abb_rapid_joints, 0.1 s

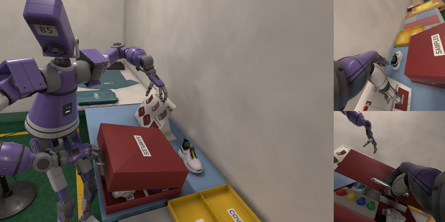R joints 47 71 -74 123 24 17 34, 336 -74 166, 20 69 -70, 42 58 70, 4, tips 15 37 124, 24 57 125, 7 57 125, -10 40 66. L joints 82 115 -62 131 92 -52 26, 334 391 323, -1 -11 -99, -100 -4 1, 96, tips 15 13 123, 21 -101 126, 4 -106 125, -13 -107 122. Torso joints 493. Base. Camera 961 -596 806, -43 79 -44, 85 52 10
T_ROB_R: MoveAbsJ [47.3,71.4,-74.3,122.8,23.7,17.4,34.2], vmax, fine, tool0;
T_ROB_R: g_MoveTo 4.2;
T_ROB_R: Set_thumb [14.7,37.5,124.1];
T_ROB_R: Set_index [24.1,56.6,125.5];
T_ROB_R: Set_middle [6.7,56.7,125.5];
T_ROB_R: Set_ring [-10.0,39.9,66.2];
T_ROB_L: MoveAbsJ [82.5,114.8,-61.6,130.6,92.2,-51.6,26.0], vmax, fine, tool0;
T_ROB_L: g_MoveTo 96.0;
T_ROB_L: Set_thumb [14.6,12.5,122.9];
T_ROB_L: Set_index [21.0,-101.5,125.6];
T_ROB_L: Set_middle [3.9,-106.3,125.4];
T_ROB_L: Set_ring [-12.7,-107.1,121.7];
Set_torso [493.3];
Set_base [0.0,0.0,0.0];

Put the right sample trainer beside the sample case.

T_ROB_R: MoveAbsJ [47.3,71.5,-74.2,123.0,23.7,17.3,34.3], vmax, fine, tool0;
T_ROB_R: g_MoveTo 0.0;
T_ROB_R: Set_thumb [15.9,41.5,122.7];
T_ROB_R: Set_index [24.1,56.7,125.5];
T_ROB_R: Set_ring [-10.0,39.9,66.3];
T_ROB_L: MoveAbsJ [77.8,105.4,-59.8,128.3,78.1,-53.7,42.8], vmax, fine, tool0;
T_ROB_L: Set_thumb [14.7,12.0,123.2];
T_ROB_L: Set_index [21.1,-105.4,124.4];
T_ROB_L: Set_middle [4.0,-106.4,125.4];
T_ROB_L: Set_ring [-12.6,-106.7,121.7];
Set_base [-0.1,0.1,0.0];
